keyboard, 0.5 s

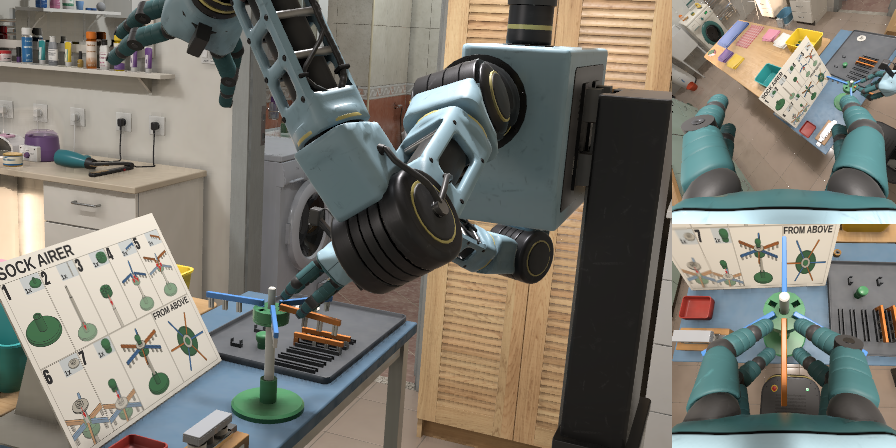R -34 418 1285, -63 73 26, 38 0 92, 20, tips 19 -18 131, 19 18 131, -19 18 131, -19 -18 131. L -180 51 995, -42 56 71, 90 33 27, 112, tips 19 66 131, 19 -66 131, -19 -66 131, -19 66 131. Base. Camera 614, 1 22 97, 100 -5 0

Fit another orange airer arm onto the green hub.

R> d3 r28 w68 e1 x15 thumb 0 5 -2 index 0 -8 -3 middle 0 -9 -2 ring 0 9 -2
